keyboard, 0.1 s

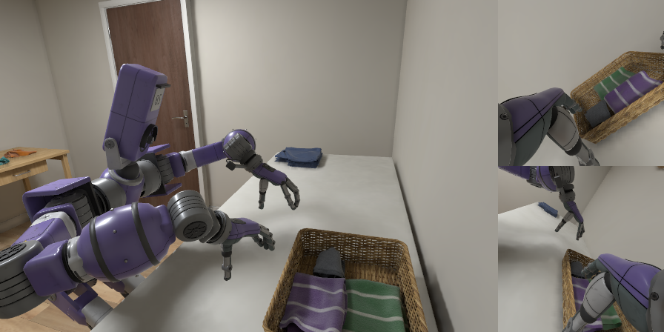R -26 406 596, 15 98 15, 69 -21 69, 96, tips 15 -12 123, 21 105 124, 4 106 125, -12 106 122. L 71 405 870, 13 99 -4, -93 13 33, 93, tips 15 8 124, 21 -98 127, 4 -102 125, -12 -103 121. Base. Camera 1393, -1 30 95, 100 5 0

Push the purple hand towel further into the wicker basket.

B -27 3 0.0
